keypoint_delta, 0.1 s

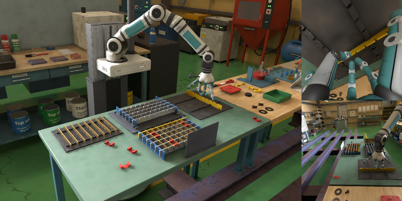R 367 650 1563, 0 100 0, 81 0 59, 16, tips 0 -16 146, 112 -36 129, 10 13 147, -9 13 147, -112 -37 129. Base. Camera 703, 1 41 91, 100 -3 0

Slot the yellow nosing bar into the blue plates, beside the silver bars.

R500503501498499497506499502t500500500i500500500m500501500r500499500l500500500
